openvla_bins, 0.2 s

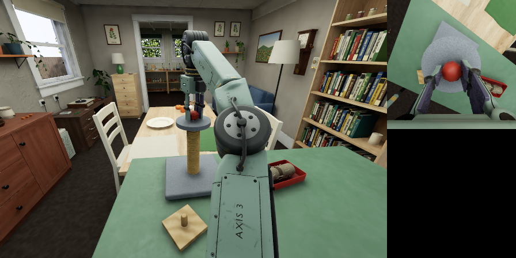R -1 -58 618, -3 88 48, 78 -28 56, 39. Base. Camera 518, 0 -91 -42

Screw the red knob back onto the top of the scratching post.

128 128 128 125 202 167 68 128 128 128
